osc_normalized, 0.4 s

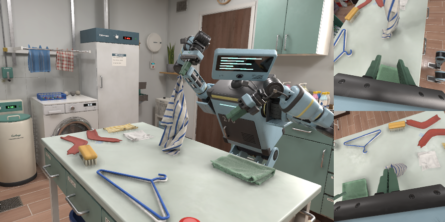R 561 -36 1255, 58 -3 -82, -5 -100 0, 1. L 513 236 1074, 31 -66 -68, -94 -9 -34, 40. Base. Camera 1402 835 1300, -64 -74 -20, -76 65 3

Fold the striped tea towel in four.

[0.003, 0.012, 0.113, -0.005, -0.069, 0.066, 0.95, -0.007, 0.006, 0.014, -0.014, 0.002, -0.032, 0.27, 0.000, 0.000, 0.000]
